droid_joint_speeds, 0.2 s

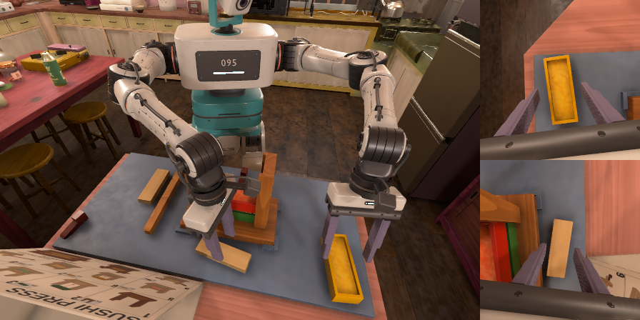R joints 99 5 -105 43 109 -79 -24, 627 -53 76, 7 12 -99, 87 -49 0, 54. L joints 102 23 -109 52 103 -70 16, 684 216 85, 27 -5 -96, -20 -98 0, 82. Torso joints 257. Base. Camera 906 -54 582, -74 9 -67, 11 99 2

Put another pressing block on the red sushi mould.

[-0.08, -0.01, 0.00, -0.01, -0.04, 0.07, 0.00, 0.58, 0.00, 0.00, 0.00, 0.00, 0.00, 0.00, 0.00, 0.36, 0.000, 0.000, 0.000, 0.00]
